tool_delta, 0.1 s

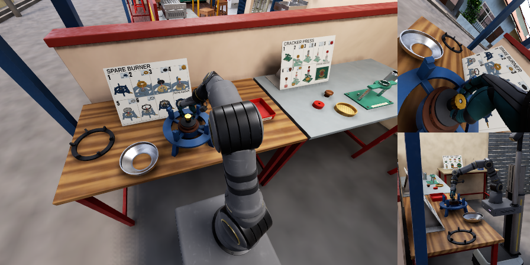R -50 494 509, 0 100 -1, -94 1 35, 37, tips 13 15 104, 18 64 106, 4 64 106. Base. Camera 1456, 0 77 64, 100 0 0

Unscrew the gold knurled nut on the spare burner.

R501498499500500567501t500500500i500501500 B500500500
